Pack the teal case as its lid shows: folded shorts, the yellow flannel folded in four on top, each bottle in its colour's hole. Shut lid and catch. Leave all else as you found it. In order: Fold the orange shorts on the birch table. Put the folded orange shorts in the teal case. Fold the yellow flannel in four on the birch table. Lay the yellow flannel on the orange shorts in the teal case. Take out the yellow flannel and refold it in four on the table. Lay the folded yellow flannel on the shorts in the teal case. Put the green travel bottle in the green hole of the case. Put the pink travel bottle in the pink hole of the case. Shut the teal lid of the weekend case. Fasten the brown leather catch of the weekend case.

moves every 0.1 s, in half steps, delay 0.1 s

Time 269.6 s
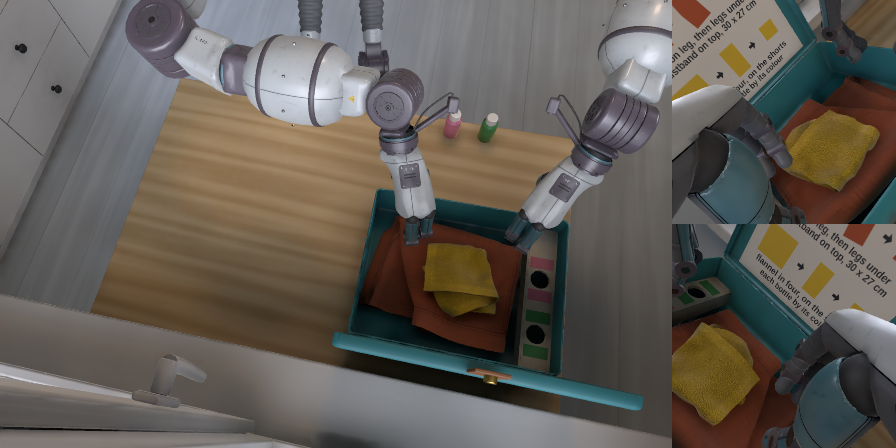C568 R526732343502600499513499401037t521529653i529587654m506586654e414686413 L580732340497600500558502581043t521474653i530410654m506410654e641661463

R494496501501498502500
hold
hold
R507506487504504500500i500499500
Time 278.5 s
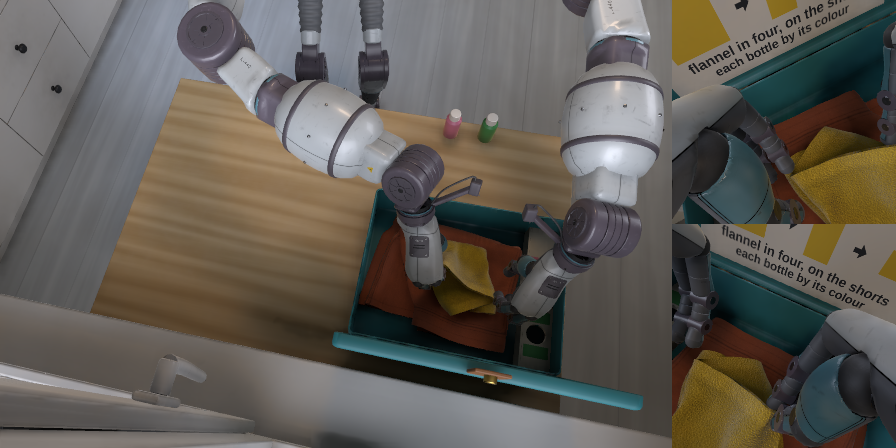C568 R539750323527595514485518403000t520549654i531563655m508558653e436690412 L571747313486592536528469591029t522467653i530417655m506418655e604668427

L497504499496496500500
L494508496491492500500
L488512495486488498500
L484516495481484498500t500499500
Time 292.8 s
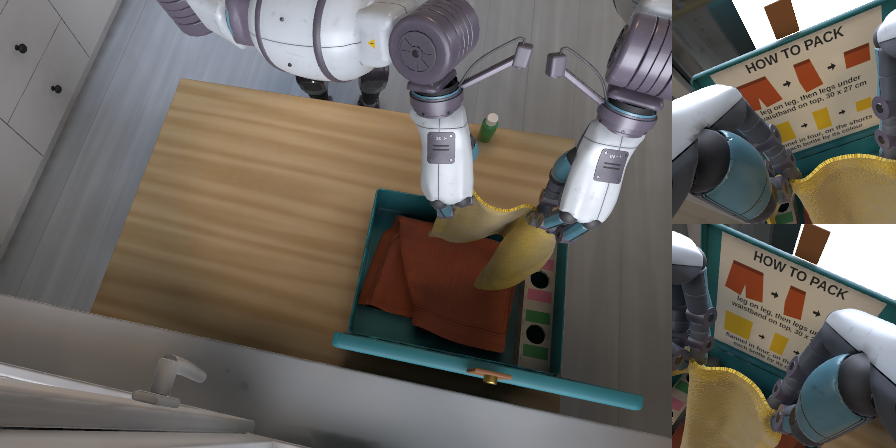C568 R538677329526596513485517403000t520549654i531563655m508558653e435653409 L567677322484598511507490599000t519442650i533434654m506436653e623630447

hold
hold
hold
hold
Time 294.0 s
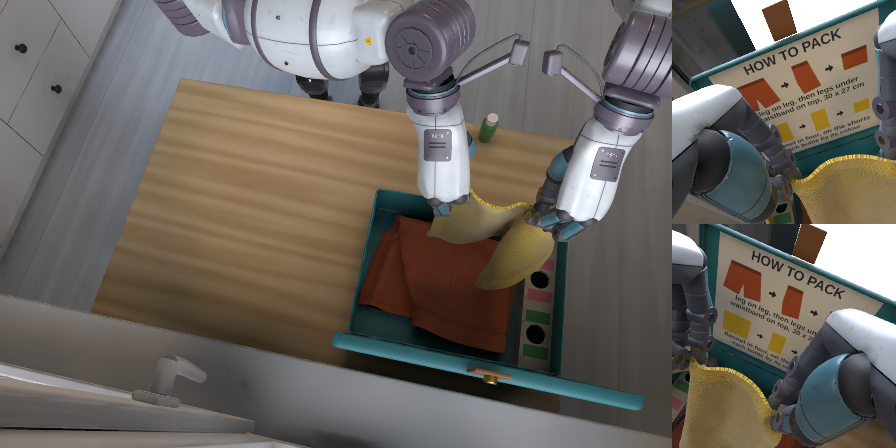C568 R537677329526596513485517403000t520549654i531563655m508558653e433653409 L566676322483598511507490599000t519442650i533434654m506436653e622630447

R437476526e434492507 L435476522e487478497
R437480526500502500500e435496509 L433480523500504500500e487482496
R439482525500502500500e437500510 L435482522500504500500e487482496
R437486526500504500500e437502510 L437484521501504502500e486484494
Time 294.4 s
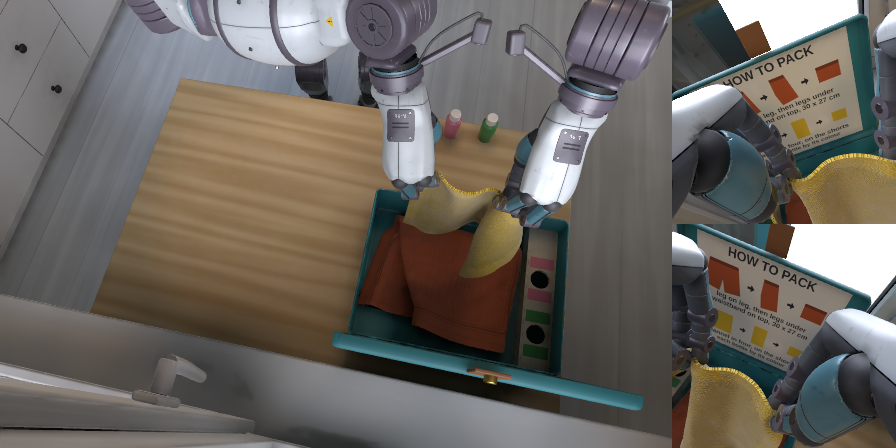C568 R524672334527596512483517403000t520549654i531563655m508558653e420653411 L553672327484598512510490599000t519442650i533434654m506436653e620626447

R437490526502504499500e438502511 L437490521501504502500e486484494
R435496527503504501500 L435496522
R435496527 L433496523500502500500
R435500527 L434500525500504500500
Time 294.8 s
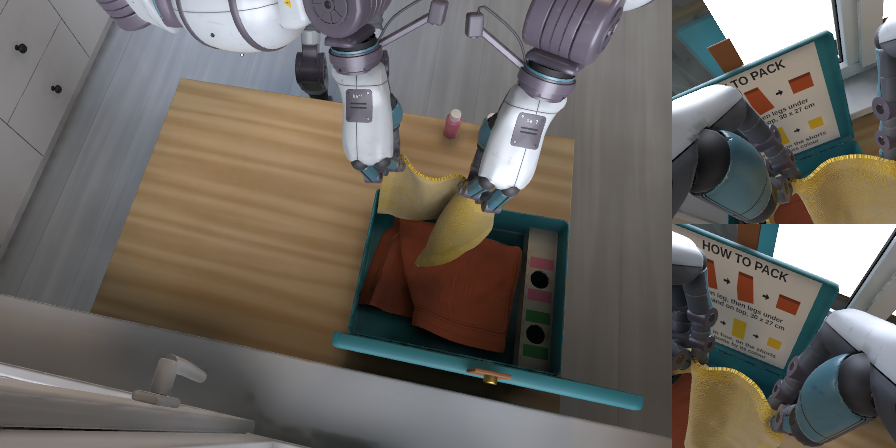C568 R512670340528595511480517403000t520549654i531563655m508558653e407653413 L540670331484598512512490599000t519442650i533434654m506436653e617623446

R436504528502502499500 L437502526e483486493
R438504527 L436504524e480484492
R438504527500502500500 L434502525501502502500e479484490
R436502528501502502500 L435504527
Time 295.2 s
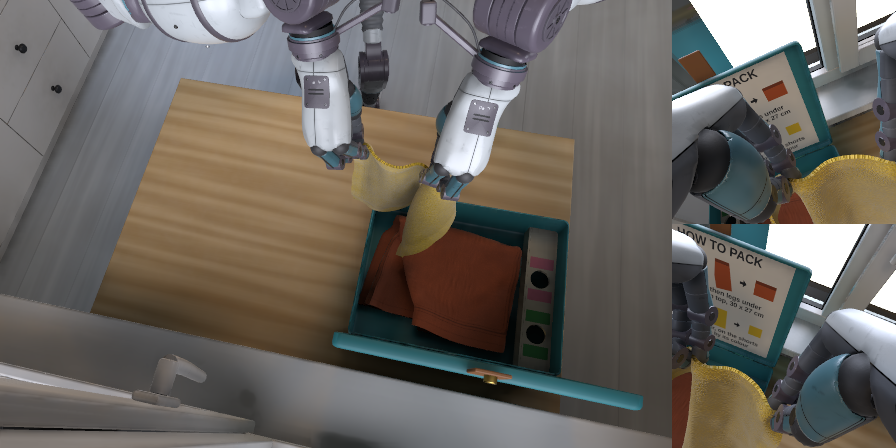C568 R500670345528595511479517404000t520549654i531563655m508558653e394656417 L528670335484598512514490598000t519442650i533434654m506436653e614620444

R436506528501502502500e439506527 L435506527500504500500
R436508528503502501500e440506528 L437508526
R437508526502502499500e441508530 L436506524
R437506526500502500500 L433504523501502502500
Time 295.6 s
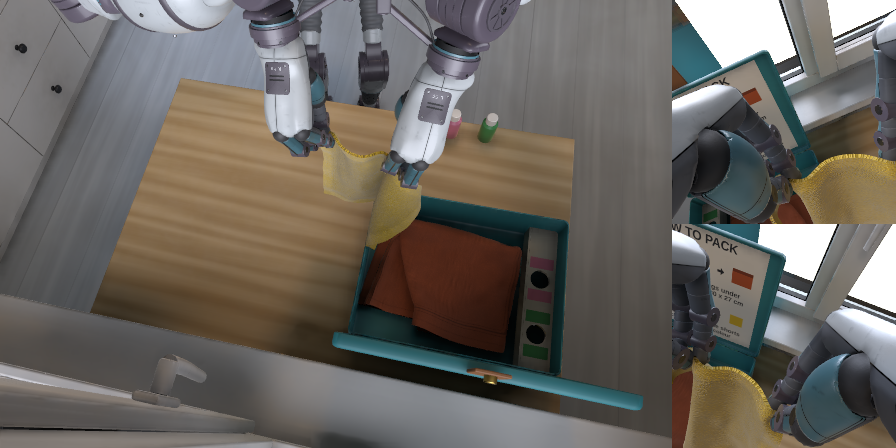C568 R485671351528596511478517404000t520549654i531563655m508558653e382658422 L513671341485598513516490598000t519442650i533434654m506436653e609618442

R435510527501502502500 L433510523
R436508524501502502500 L435510522500504500500e467488483
R436510519502502499500 L435510522e466484486
R434512520 L434510520e465488484
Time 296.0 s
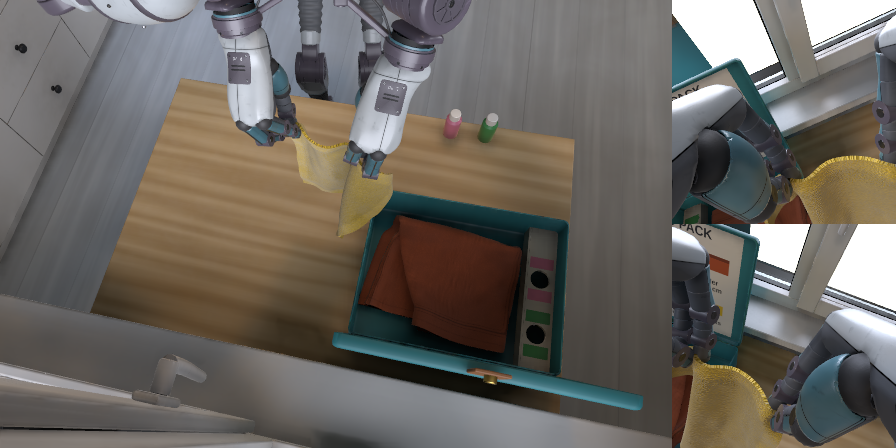C568 R472673356528596510476517404000t520549654i531563655m508558653e370660429 L500673346484598513518490598000t519442650i533434654m506436653e603616438

R434514520 L434512520e464490482
R434514520 L434514520e461490482
R435518518 L436518519e461494482
R436520519 L438520519e460494483
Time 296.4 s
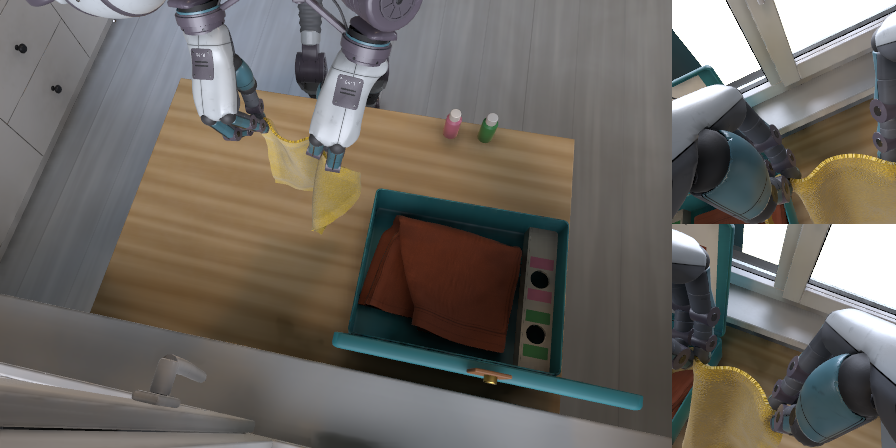C568 R459675360528595510476517405000t520549654i531563655m508558653e359663437 L487675350485598513518490598000t519442650i533434654m506436653e596613435

R438522519 L438522519e460496483
R438522519 L438522519e457496482
R438526519 L438526519e457498482
R439526518 L439526518e457498482
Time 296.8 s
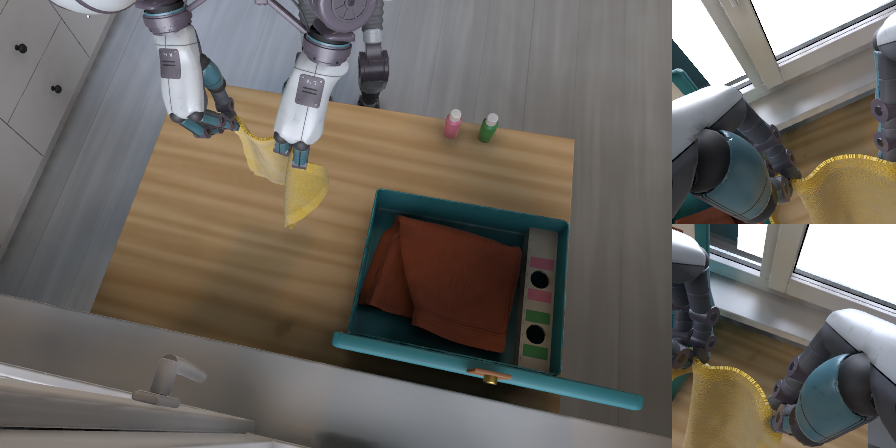C568 R446680364528595510476518405000t520549654i531563655m508558653e349666446 L474680354485598513518490598000t519442650i533434654m506436653e587612431

R451520514 L449522515
R464516509 L465516511
R483510506 L483510506
L496502502
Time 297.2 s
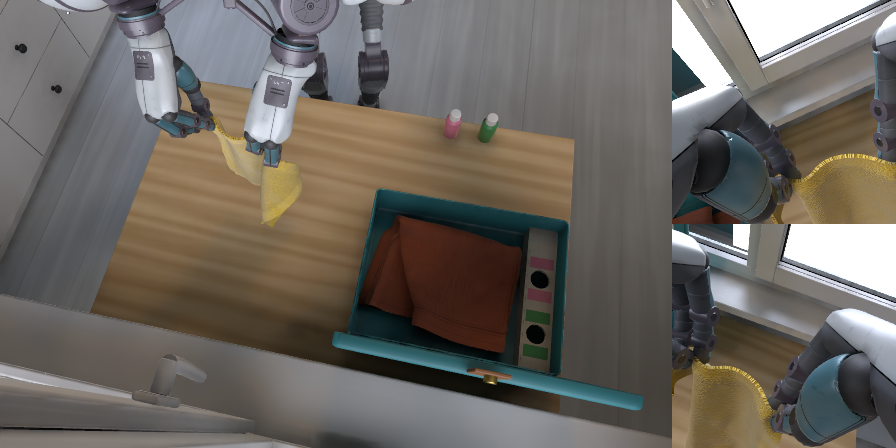C568 R435684367528595510476518405000t520549654i531563655m508558653e342668455 L463684357485598513518490598000t519442650i533434654m506436653e580612428

hold
hold
hold
hold
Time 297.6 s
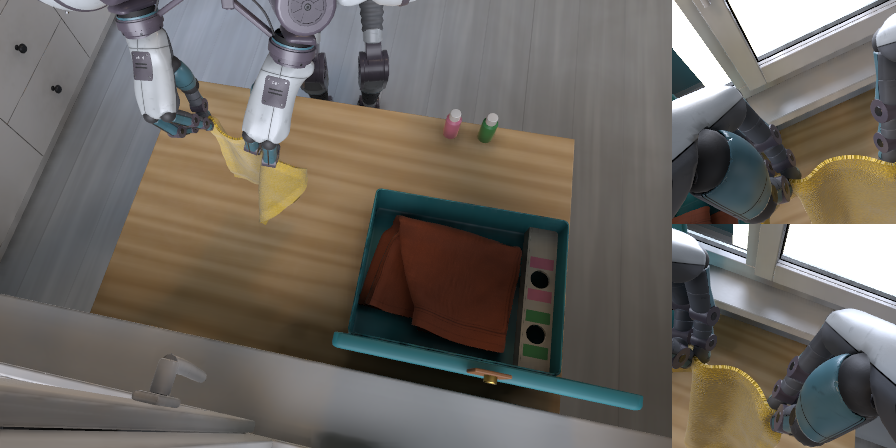C568 R435685367528595511476518405000t520549654i531563655m508558653e341668456 L463684357485598513518490598000t519442650i533434654m506436653e580612428

hold
hold
hold
hold
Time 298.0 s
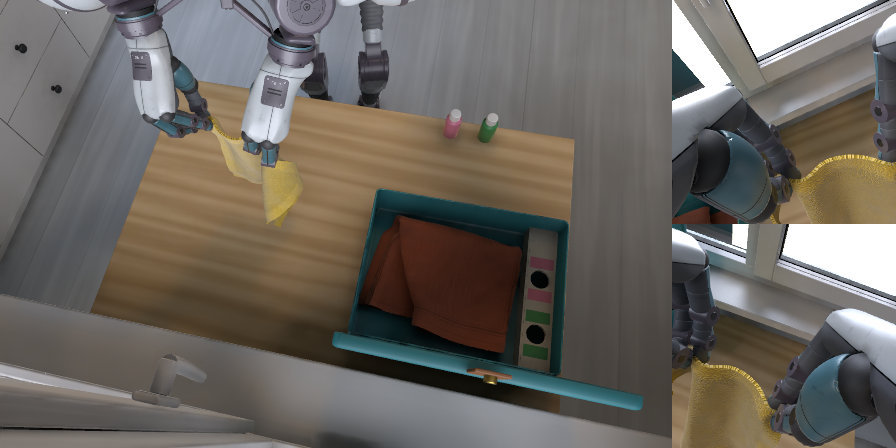C568 R435685367528595511476518405000t520549654i531563655m508558653e341668456 L463684357485598513518490598000t519442650i533434654m506436653e580612428

hold
hold
hold
hold
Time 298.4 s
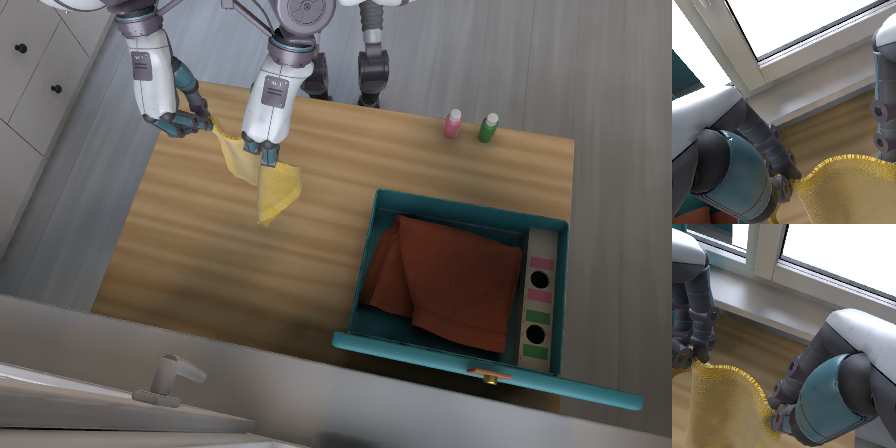C568 R435685367528595511476518405000t520549654i531563655m508558653e341668456 L463684357485598513518490598000t519442650i533434654m506436653e580612428

hold
hold
hold
hold
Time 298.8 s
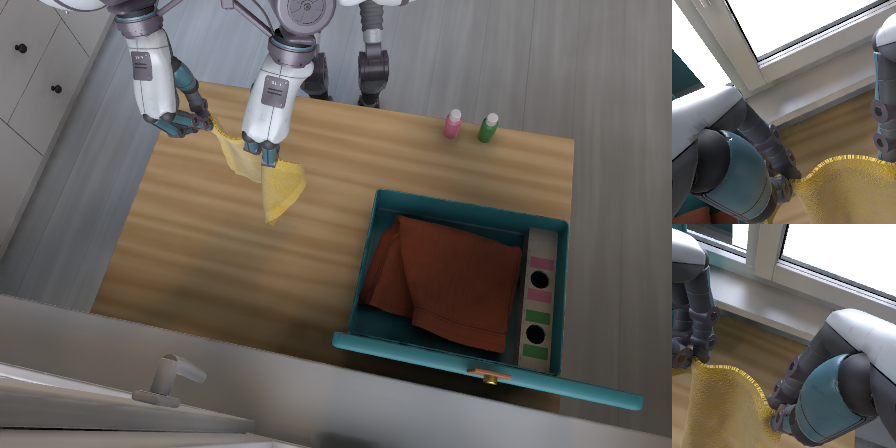C568 R435685367528595511476518405000t520549654i531563655m508558653e341668456 L463684357485598513518490598000t519442650i533434654m506436653e580612428

hold
hold
hold
hold
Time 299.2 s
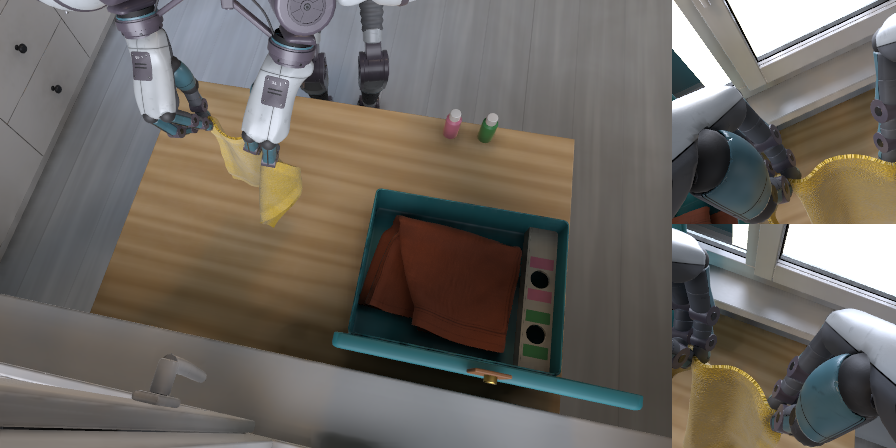C568 R435685367528595511476518405000t520549654i531563655m508558653e341668456 L463684357485598513518490598000t519442650i533434654m506436653e580612428

hold
hold
hold
hold
